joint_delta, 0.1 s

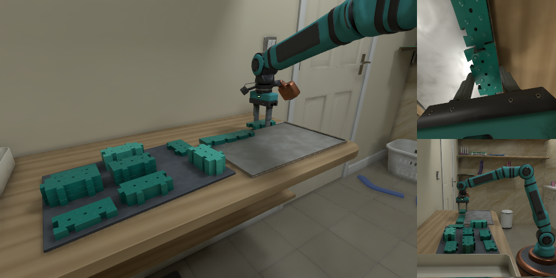R joints 13 15 93 0 72 80, 782 -165 47, -1 0 -100, 100 -6 -1, 55. Camera 177 508 316, 77 -52 -36, -57 -82 -2

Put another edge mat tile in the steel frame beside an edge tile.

R498499500500500502492
